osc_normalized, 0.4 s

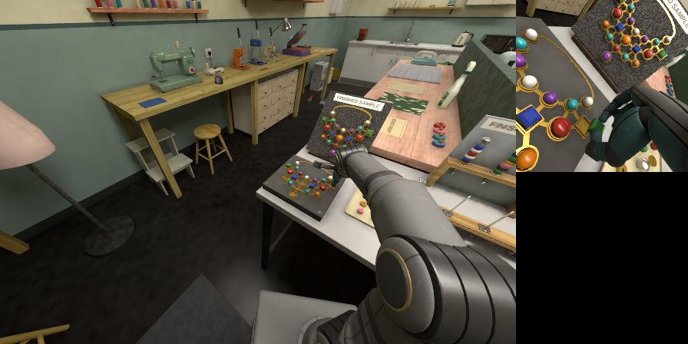R 516 -49 69, 0 0 -100, 90 -43 0, 7, tips 14 24 91, 15 50 92, 6 37 53. Base. Head 8 42. Camera 39 170 528, 73 10 -68, 14 -99 0

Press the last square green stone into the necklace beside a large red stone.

[0.055, -0.018, -0.060, 0.004, -0.002, -0.101, 1.00, 0.000, 0.000, 0.000, 0.000, 0.000, 0.000, 0.000, 0.000, 0.000, 0.000, 0.000, 0.000, 0.000, 0.000]
